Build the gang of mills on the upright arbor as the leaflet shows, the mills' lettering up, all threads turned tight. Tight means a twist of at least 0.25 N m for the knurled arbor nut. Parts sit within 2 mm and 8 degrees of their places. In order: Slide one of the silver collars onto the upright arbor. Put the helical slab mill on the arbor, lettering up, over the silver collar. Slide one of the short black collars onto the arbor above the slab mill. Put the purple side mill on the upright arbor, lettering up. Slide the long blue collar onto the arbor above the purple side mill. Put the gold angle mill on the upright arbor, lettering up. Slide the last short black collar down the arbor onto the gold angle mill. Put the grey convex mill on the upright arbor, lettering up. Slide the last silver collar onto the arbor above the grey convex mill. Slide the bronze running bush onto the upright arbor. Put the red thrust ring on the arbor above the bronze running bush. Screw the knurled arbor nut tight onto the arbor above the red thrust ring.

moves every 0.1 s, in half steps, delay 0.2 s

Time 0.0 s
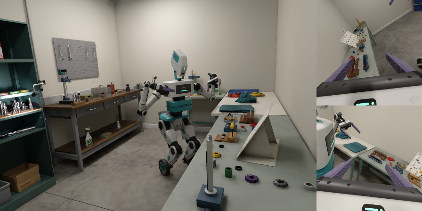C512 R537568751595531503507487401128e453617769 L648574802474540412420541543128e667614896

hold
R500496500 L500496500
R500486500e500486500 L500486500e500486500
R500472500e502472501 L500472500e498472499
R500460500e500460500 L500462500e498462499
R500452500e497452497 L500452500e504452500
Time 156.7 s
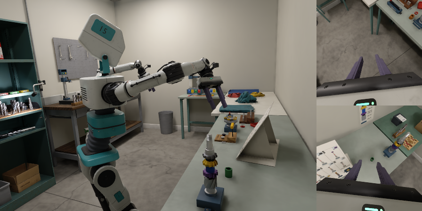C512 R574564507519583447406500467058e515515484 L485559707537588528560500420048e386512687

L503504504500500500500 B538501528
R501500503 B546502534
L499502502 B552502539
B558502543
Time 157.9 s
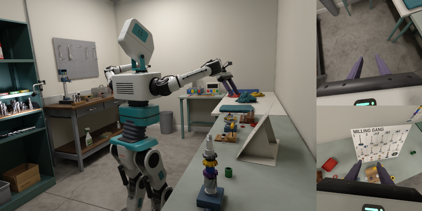C512 R633564609535583456422499437058e585515567 L481559767526588539583500445048e394512714

B548502536
B541501530
R500500497 L502498499 B533500524
B524500518
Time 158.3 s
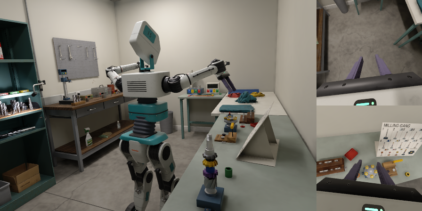C512 R644564651540583461431499428058e602515603 L474560788521588542590500456048e395512724

R501498494 L502498496 B514500511
L500498497
R499498496
hold
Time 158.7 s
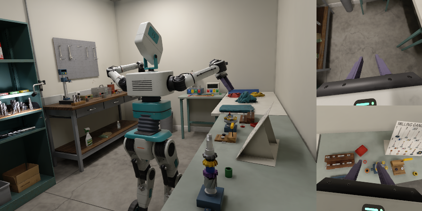C512 R648564670543583463435499424058e609515620 L471560798518588543592500461048e395512729

hold
hold
hold
hold
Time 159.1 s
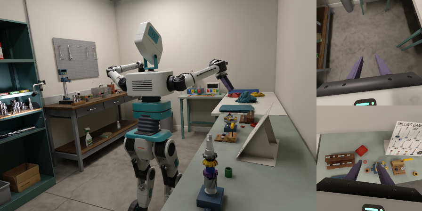C512 R648564669543583464435500424058e609515619 L470559797518588543592500461048e395512729

R500522500501502502500e500500497
R500548497502502503500e503504493
R502572496505504507500e508520490
R500586497507504507500e510530490
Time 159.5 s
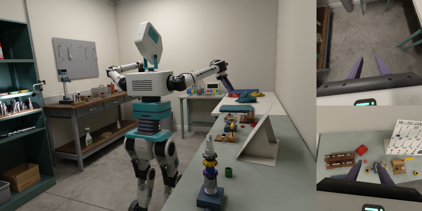C512 R648567669542583464435500424058e609515620 L470559797518588543592500461048e395512729

R500594497507504507500
R501596494506504505500
R501596494507506507500
R499596496507506507500
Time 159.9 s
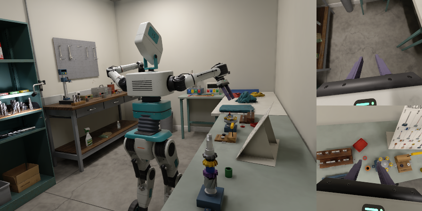C512 R648586668537587466433500426058e611520617 L470559797518588543592500461048e395512729

R500596497507504507500
R502594496507504507500
R502590496506504505500
R500582497506504505500
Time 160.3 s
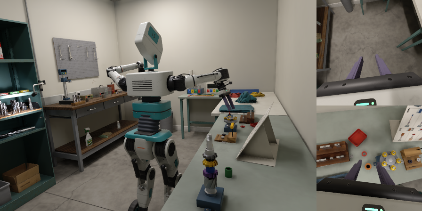C512 R649608667531590469430500429058e613529616 L470559797518588543592500461048e395512729

R499564498
R500544500
R500522500
R500506500
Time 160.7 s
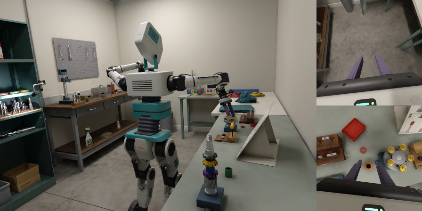C512 R649624667527592471428499431058e613536617 L471559797518588543592500461048e395512729

hold
hold
R498518501
R497534502
R497536502
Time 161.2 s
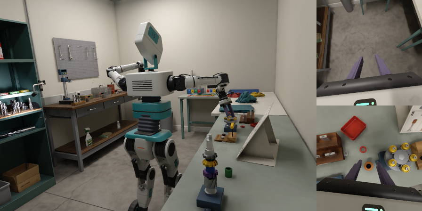C512 R649626667527592471428500431058e613538618 L470559797518588543592500461048e395512729

R498528501
R500524500
R500526500
R500526500
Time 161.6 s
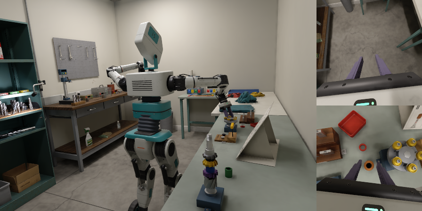C512 R648633667527592471428500430058e612541620 L471559797518588543592500461048e395512729

R500524500
R500514500
hold
hold
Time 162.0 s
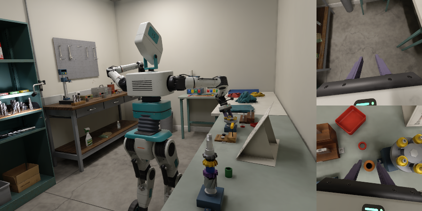C512 R648638667527592471428500431058e612543621 L471559797518588543592500461048e395512729

R500500500500500500460
R500500500500500500460
R500500500500500500460
hold
R500500500500500500460
R500500500500500500490
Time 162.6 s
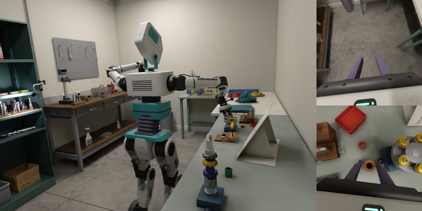C512 R648639667527592471428500430046e612544621 L470559797518588543592500461048e395512729

R500496500500500500490
R500476500500500500490
R502448499500498500500
R508424497500492500500
R515408497500486500500
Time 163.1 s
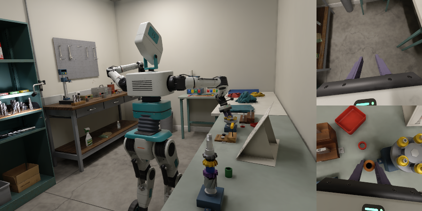C512 R648637667527592471428500430042e612543621 L471559797518588543592500461048e395512729

R519400496500482500500e505458465
R520400493500480500500e503458466
R521402492498480501500e500464466
R521402492498480501500e499470471
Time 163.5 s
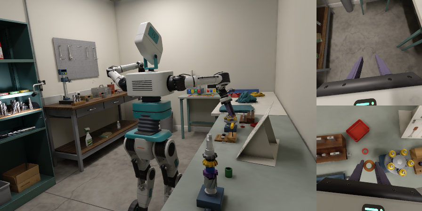C512 R651618666530592475435500424042e613535613 L471559797518588543592500461048e395512729

R523400494500478500500e498466472
R520400493500478500500
R520400493500480500500
R521402495499480498500
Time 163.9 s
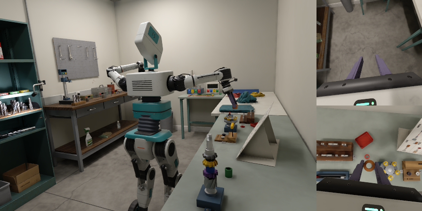C512 R656596665533592480449500414042e613527606 L471559797518588543592500461048e395512729

R521406495499480498500
R518412495500482500500
R515430494500486500500
R510452498500490500500
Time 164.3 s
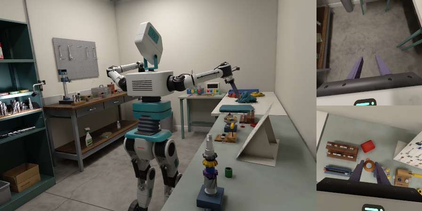C512 R660575663536592485463500407042e612521602 L471559797518588543592500461048e395512729

R504476499499494498500
hold
R500498500
hold
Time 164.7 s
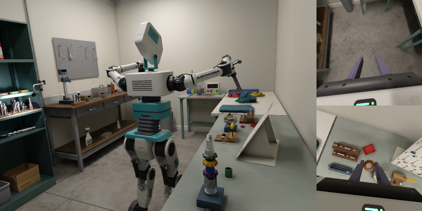C512 R663564662537592488471500404042e612519602 L471559797518588543592500461048e395512729

hold
B500500496
B500500490
B500500483
B501500475
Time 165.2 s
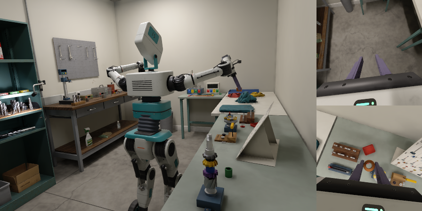C512 R663564662537592488470500404042e612519601 L471559797518588543592500461048e395512730

R500498497 L502500499 B501500468
L503500500 B501500462
B502500456
B502500450
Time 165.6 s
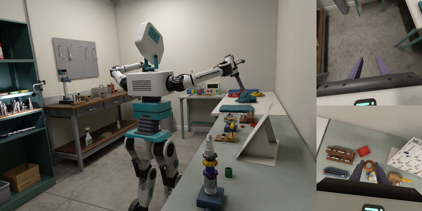C512 R665564648537592485464500407042e610519592 L484559798521588542589500454048e403512736

R500500500 B502500444
L501500499 B502500439
B502500434
R498498499 B503500430
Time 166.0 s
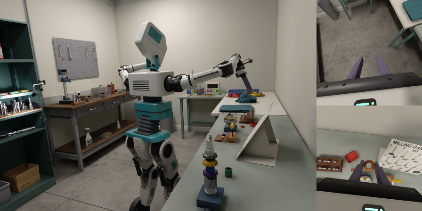C512 R667564620534592480450500413042e604519573 L511559795527588538581500441048e422512746

B503500427
B503500424
B503499421
R499498497 B503499419
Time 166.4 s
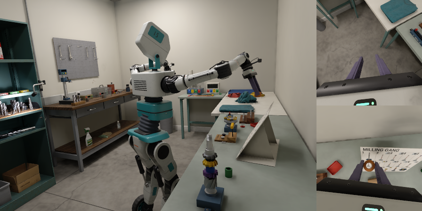C512 R663564581529592473433500426042e590519548 L547559785535588531567500425048e450512757

B503500418
R500500500500502500500 B503500418
R499498502 L500500500 B503500418
B503500418
